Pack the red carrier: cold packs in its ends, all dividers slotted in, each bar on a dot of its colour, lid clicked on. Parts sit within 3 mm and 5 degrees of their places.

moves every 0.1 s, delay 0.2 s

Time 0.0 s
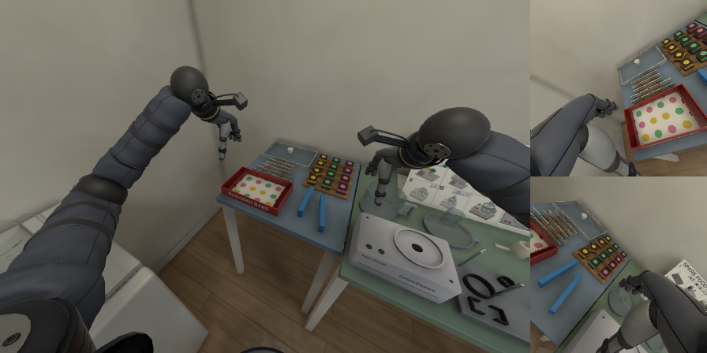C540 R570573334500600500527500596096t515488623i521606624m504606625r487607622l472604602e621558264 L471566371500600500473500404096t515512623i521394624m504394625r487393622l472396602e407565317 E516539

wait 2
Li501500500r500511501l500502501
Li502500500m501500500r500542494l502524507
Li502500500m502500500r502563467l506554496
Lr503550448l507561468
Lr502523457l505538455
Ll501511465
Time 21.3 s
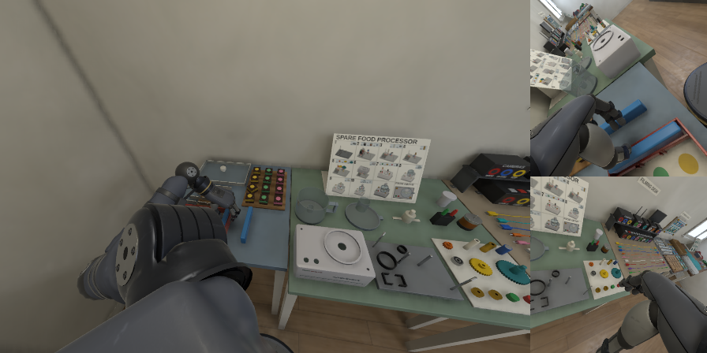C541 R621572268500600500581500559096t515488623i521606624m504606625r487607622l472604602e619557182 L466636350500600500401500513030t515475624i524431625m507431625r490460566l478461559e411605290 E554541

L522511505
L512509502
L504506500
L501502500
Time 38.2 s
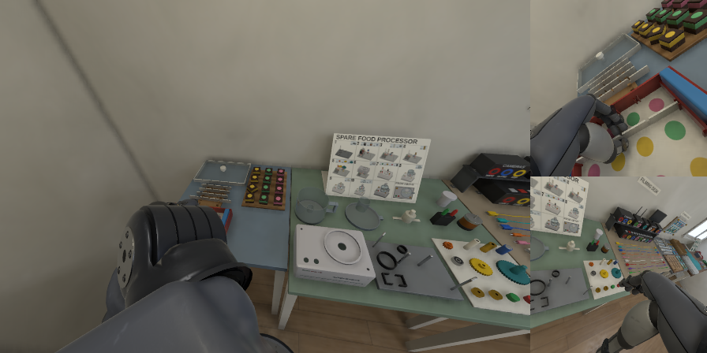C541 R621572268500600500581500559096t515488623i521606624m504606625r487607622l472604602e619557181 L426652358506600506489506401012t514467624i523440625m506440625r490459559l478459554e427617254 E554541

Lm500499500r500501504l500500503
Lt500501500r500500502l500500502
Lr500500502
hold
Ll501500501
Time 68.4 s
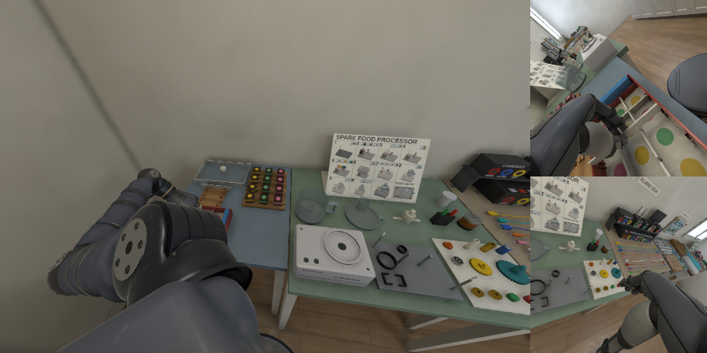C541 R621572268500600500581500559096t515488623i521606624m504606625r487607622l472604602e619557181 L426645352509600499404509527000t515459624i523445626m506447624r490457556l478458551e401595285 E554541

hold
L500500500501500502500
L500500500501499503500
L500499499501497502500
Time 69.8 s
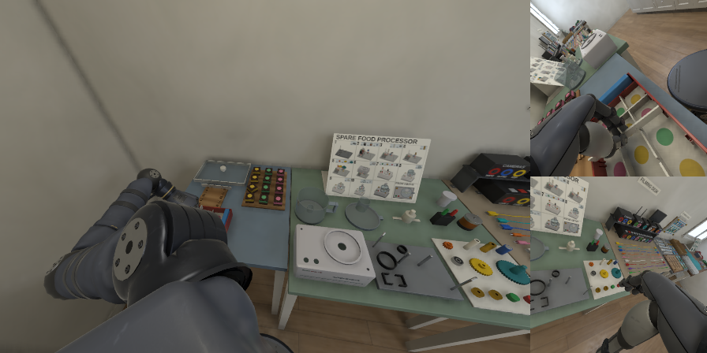C541 R621572268500600500581500559096t515488623i521606624m504606625r487607622l472604602e619557181 L426645351506600502403505523000t515459624i523446625m506447625r490457556l478458551e401595282 E554541

hold
hold
hold
hold
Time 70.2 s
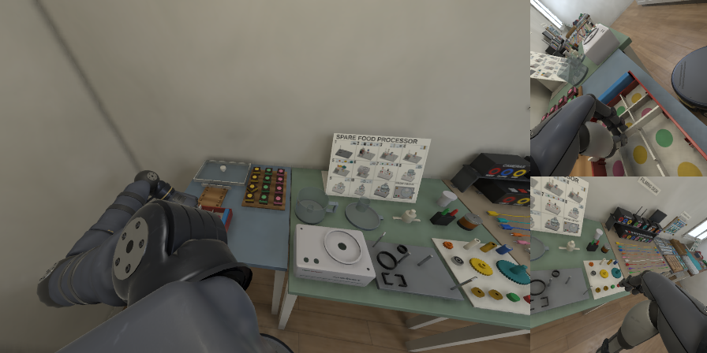C541 R621572268500600500581500559096t515488623i521606624m504606625r487607622l472604602e619557182 L426645351505600504402505518000t515459624i523446625m506447625r490457556l478458551e401595280 E554541

L500502500t499486494i499507497
L500504500500499500500
L500505500
L500505500
L500505500
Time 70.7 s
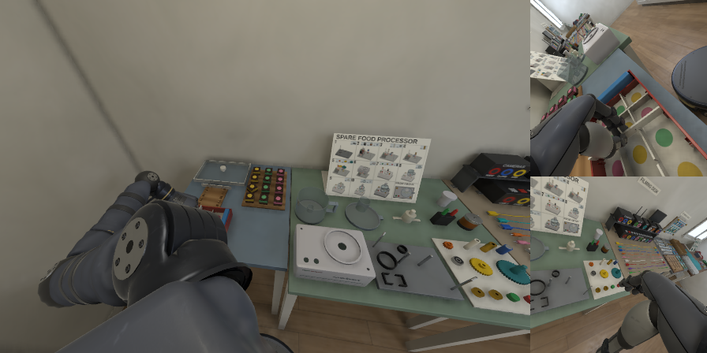C541 R621572268500600500581500559096t515488623i521606624m504606625r487607622l472604602e619557182 L426646351505600504402505517000t514460624i524446625m506447625r490457556l478458551e401595280 E554541

L500506500
hold
hold
hold
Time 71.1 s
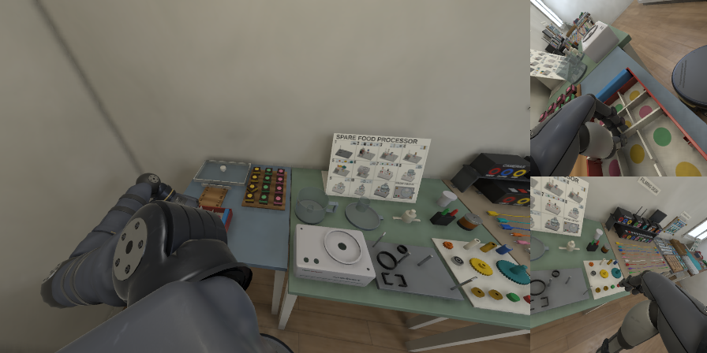C541 R621572268500600500581500559096t515488623i521606624m504606625r487607622l472604602e619557182 L426648351505600504402505517000t514459624i524446625m506447625r490457556l478458551e402596280 E554541

L500504500
L500508500
L500507500
L500505500t500489496i499505498m499505497
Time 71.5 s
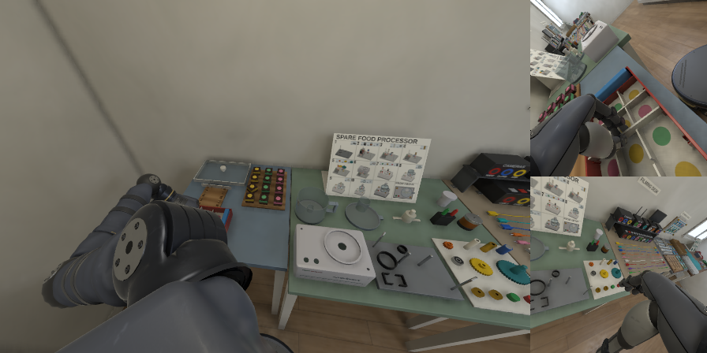C541 R621572268500600500581500559096t515488623i521606624m504606625r487607622l472604602e619557182 L426649352505600504402505517000t514460624i524446625m506447625r490457556l478458551e402596280 E554541

Lt500496499i500502500m500502499
Lt500501500i500499500m500499500
Lt500502500i500498500m500498500
Lt500503500i500496500m500496500
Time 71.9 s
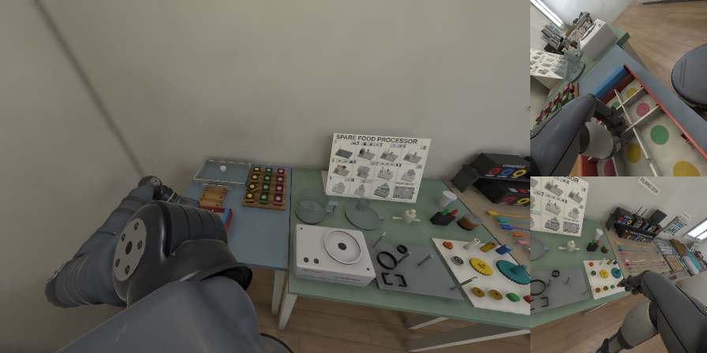C541 R621572268500600500581500559096t515488623i521606624m504606625r487607622l472604602e619557182 L426651352505600504402505517000t514460624i524446625m506446624r490457556l478458551e402597281 E554541

Lt500504500i500495500m500496500
Lt500505500m500495501r500502504l500502504
Lt501504500i500497500r500501504l500501503
Lr500502507l501502506
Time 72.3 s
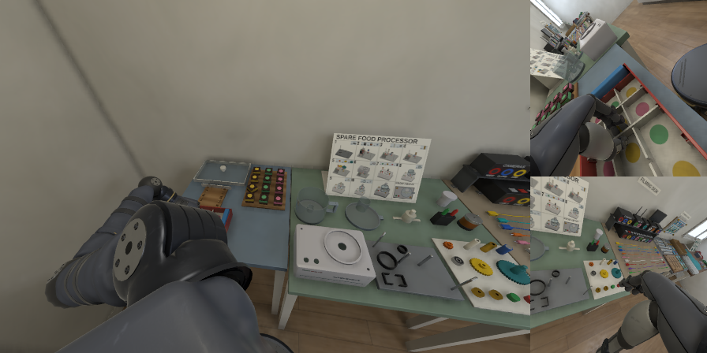C541 R621572268500600500581500559096t515488623i521606624m504606625r487607622l472604602e619557181 L426652351505600504402505517008t514464624i524441625m506442624r490457556l478458551e403597280 E554541

Lm500499500l501500503
Lr500501505l500500503
Lr500500502l500500502
Lm500499500r500500502
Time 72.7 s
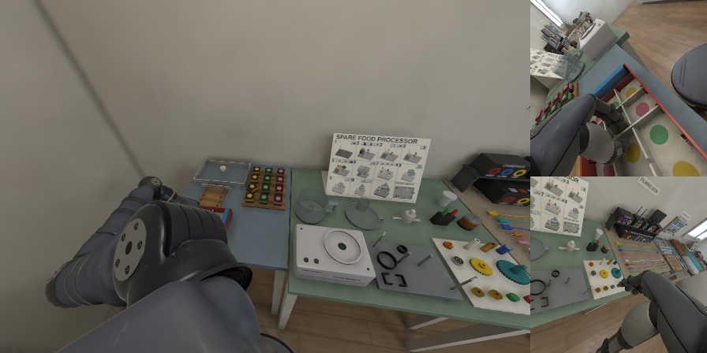C541 R621572268500600500581500559096t515488623i521606624m504606625r487607622l472604602e619557181 L426652351505600504402505517013t515467624i524439625m506439625r490460563l478460557e403597281 E554541

hold
Ll501500501
L500498500
L500491500
L500484500500499500500
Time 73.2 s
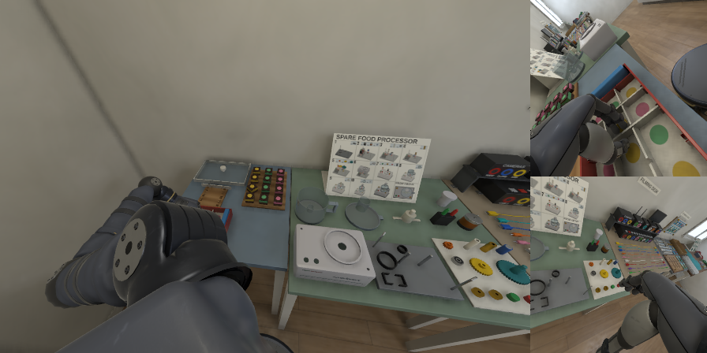C541 R621572268500600500581500559096t515488623i521606624m504606625r487607622l472604602e619557181 L426651351505600504402505517014t515467624i524439625m506438625r490460566l479460559e403597280 E554541

L501484502499492500500
L501488505499486500500
L502491510499483500500
L503493514499482500500
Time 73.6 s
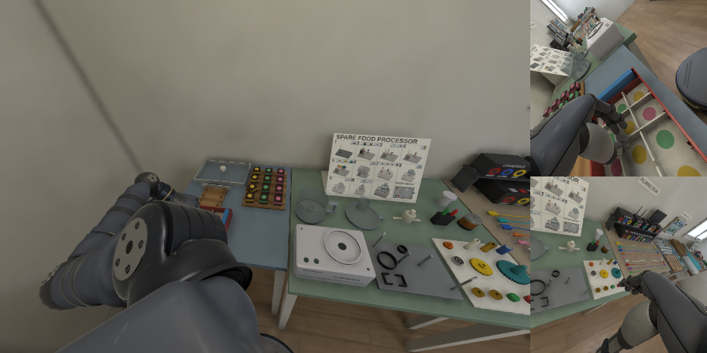C541 R621572268500600500581500559096t515488623i521606624m504606625r487607622l472604602e619557182 L426645353505600504400504506014t515467624i524439625m506438625r490460566l479460559e402596279 E554541

L503494520500482500500
L504495525500482500500
L505497529499483500500
L505499531499483500500
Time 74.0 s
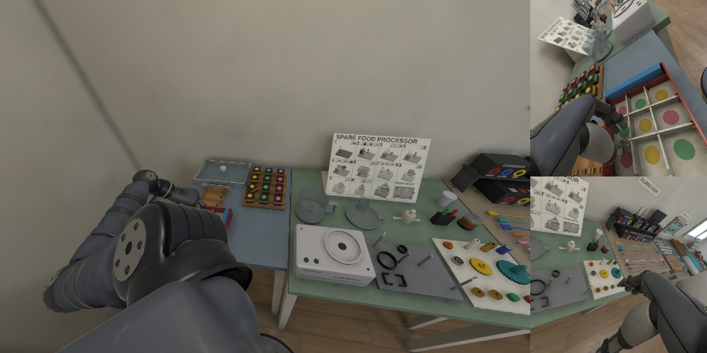C541 R621572268500600500581500559096t515488623i521606624m504606625r487607622l472604602e619557182 L427643361504600504402505478014t515467624i524439625m506438625r490460566l479460559e403598280 E554541

L506500529500483500500
L505500527500483501500
L504499526500482501500
L505499525500482500500
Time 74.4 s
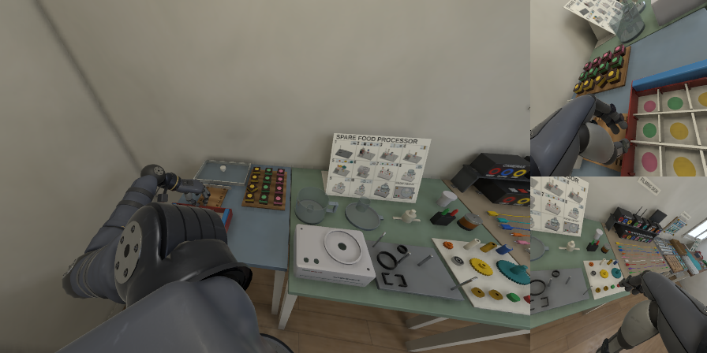C541 R621572268500600500581500559096t515488623i521606624m504606625r487607622l472604602e619557181 L429642373503600503410504457014t515467624i524439625m506438625r490460566l479460559e405599285 E554541

L505500525500482500500
L504500526500482500500
L504500526499482500500
L505500526499483500500
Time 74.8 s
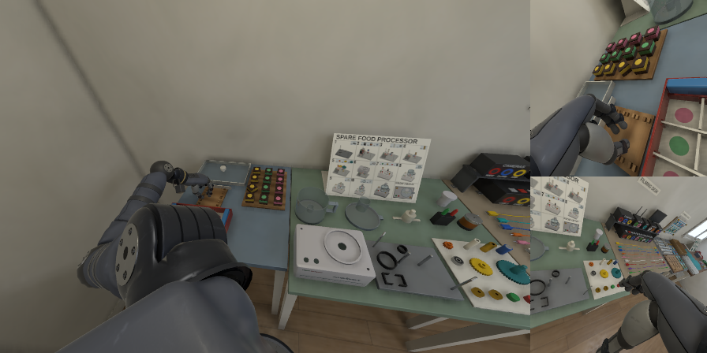C541 R621572268500600500581500559096t515488623i521606624m504606625r487607622l472604602e619557181 L431642386502600503428503431014t515467624i524439625m506438625r490460566l479460559e408601292 E554541

L505500528500483501500
L506501531500483501500
L506502530499483500500
L504503526499483500500
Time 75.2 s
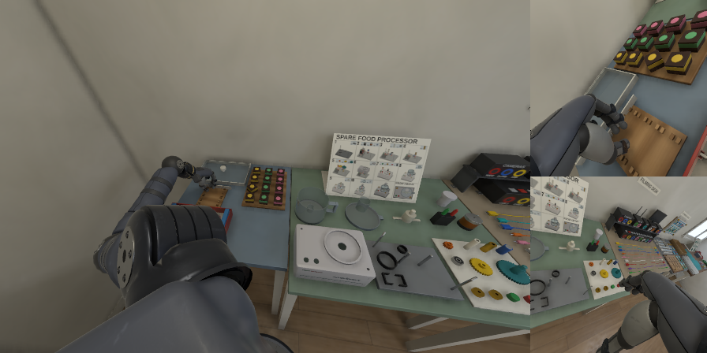C541 R621572268500600500581500559096t515488623i521606624m504606625r487607622l472604602e619557182 L433643399501600502449502414014t515467624i524439625m506438625r490460566l479460559e411602300 E554541

L503505520500482501500
L503505515500482501500
L502505509500485500500
L501505504500488500500e504503501
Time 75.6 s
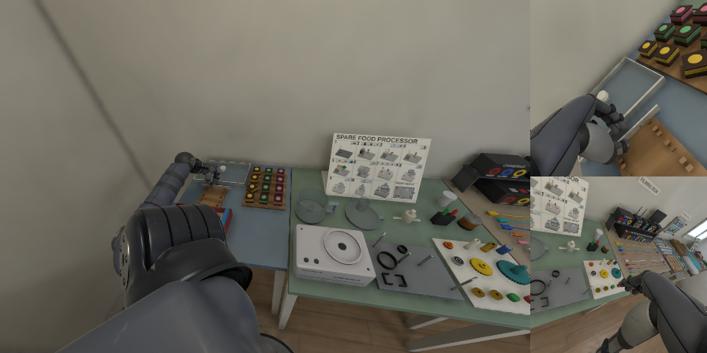C541 R621572268500600500581500559096t515488623i521606624m504606625r487607622l472604602e619557181 L435645408500600500474500404014t515467624i524439625m506438625r490460566l479460559e415603307 E554541

L500504501500492500500
hold
hold
hold
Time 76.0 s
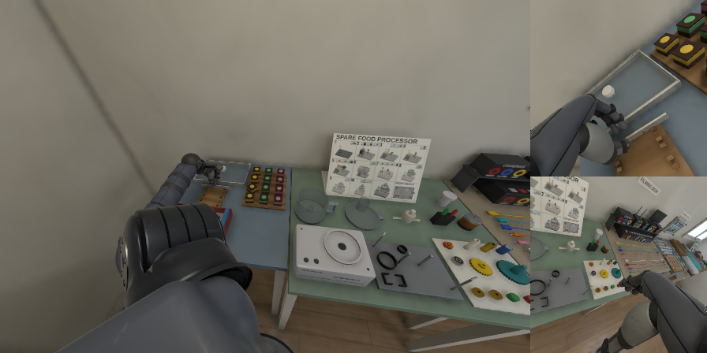C541 R621572268500600500581500559096t515488623i521606624m504606625r487607622l472604602e619557181 L435646409500600500486500401014t515467624i524439625m506438625r490460566l479460559e417604307 E554541

L501504500
L502509500
L501514500
L500515500
L500510500
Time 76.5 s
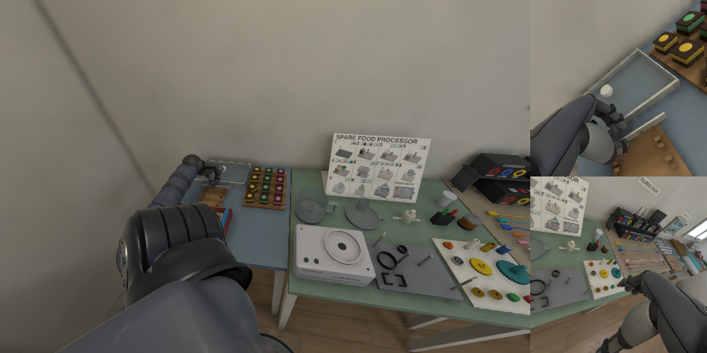C541 R621572268500600500581500559096t515488623i521606624m504606625r487607622l472604602e619557181 L436649409500600500485500401014t515467624i524439625m506438625r490460566l479460559e418605307 E554541

hold
hold
Lt500497500i499504500m500504500
Lt500496500i499505500m500505500
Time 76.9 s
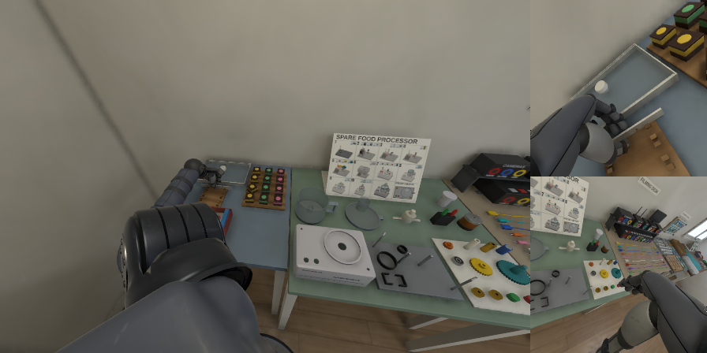C541 R621572268500600500581500559096t515488623i521606624m504606625r487607622l472604602e619557181 L435653409500600500485500401014t515467624i524439625m506438625r490460566l479460559e418606307 E554541

Lt500496500i500505500m500505500
Lt500496500i500505500m500505500
Lt500496500i500505500m500505500
Lt500496500i500505500m500505500
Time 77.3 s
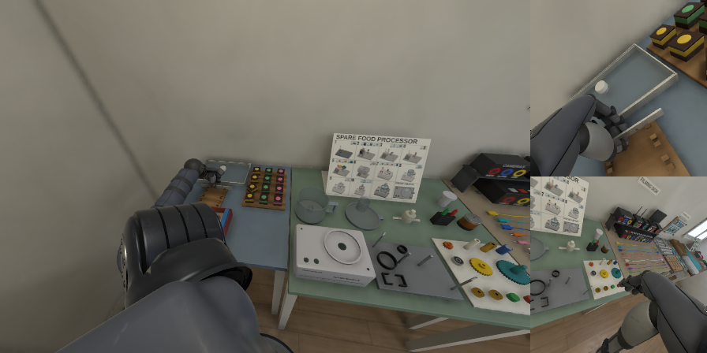C541 R621572268500600500581500559096t515488623i521606624m504606625r487607622l472604602e619557181 L435652409500600500485500401005t515463624i524444625m506444625r490460566l479460559e418606307 E554541

Lt500498499i500502499m500501499
Lt501492497i499504498m500503498r500500498l500500499
Lt502485494i498506497m500506496r500500497l500500497
Lt502484494i498508497m500507496
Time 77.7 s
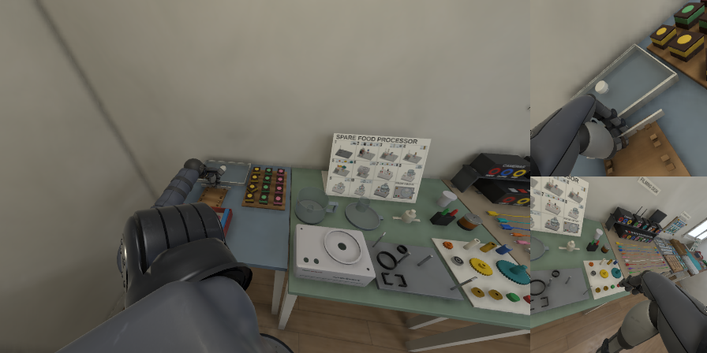C541 R621572268500600500581500559096t515488623i521606624m504606625r487607622l472604602e619557181 L435652409500600500485500401000t515462624i524447625m506447625r490460566l479460559e418606307 E554541

Lt502484494m499508496r500500497l501500498
Lr500500497l501499498
Ll501499498
Lr500500497l500500498
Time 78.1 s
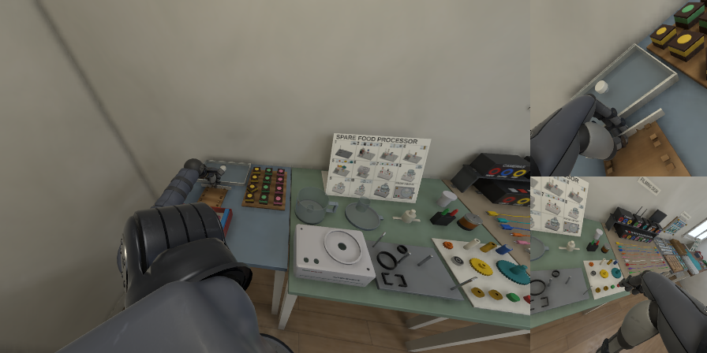C541 R621572268500600500581500559096t515488623i521606624m504606625r487607622l472604602e619557181 L435652409500600500485500401000t515460624i524447625m506447625r490460562l479460556e418606307 E554541

Ll500500498
Lr500499497l500500498
L500496500
L500491500r500499498l500499498
L500485500
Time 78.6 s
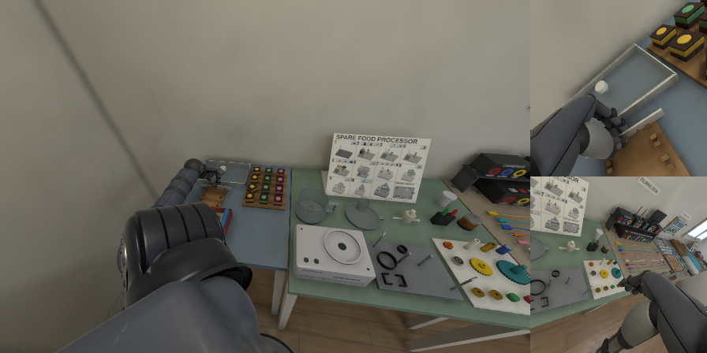C541 R621572268500600500581500559096t515488623i521606624m504606625r487607622l472604602e619557181 L436652409500600500485500401000t515460624i524447625m506447625r490459558l479460552e418605307 E554541

L500482499500502500500
L499485497500508500500i497509496r500499499
L497491494500514499500
L495494487500517499500
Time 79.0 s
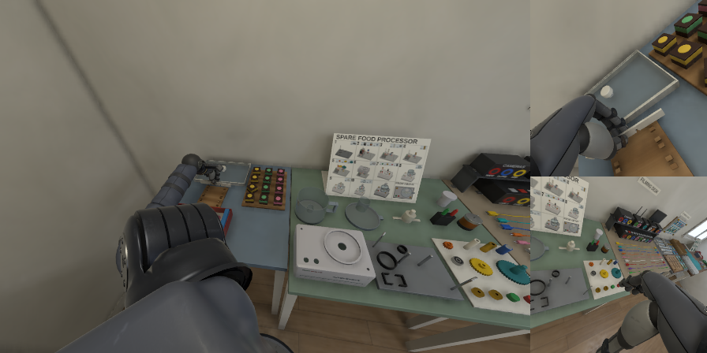C541 R621572268500600500581500559096t515488623i521606624m504606625r487607622l472604602e619557181 L435645409500600500480500402000t515460624i524447625m506447625r490459557l478459551e416603307 E554541

L492494481501517499500i498508497m500507497r499498499
L489494474501517499500
L487495469501517499500
L487496469501516499500
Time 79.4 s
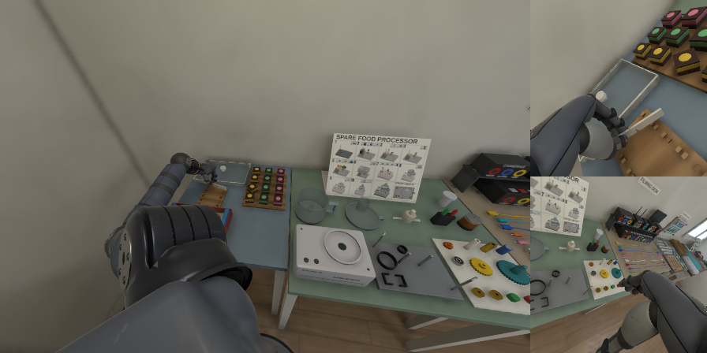C542 R621572268500600500581500559096t515488623i521606624m504606625r487607622l472604602e619557181 L433643402501600501459501409000t515460624i523447625m506447625r490457556l478459551e412601304 E554541

L488498472500515499500
L488499474500516499500
L488499474500517499500
L489498474500517500500
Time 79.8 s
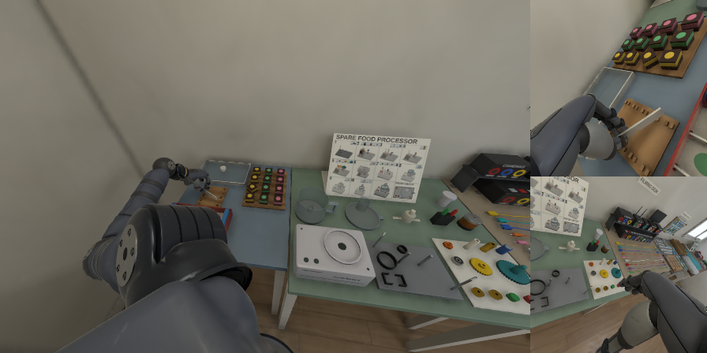C541 R621572268500600500581500559096t515488623i521606624m504606625r487607622l472604602e619557182 L427641388503600502435504424000t515460624i523447625m506447625r490457556l478459551e407600292 E554541

L490498474500518500500
L489498474500518499500
L489498475500517499500
L488499474500516499500
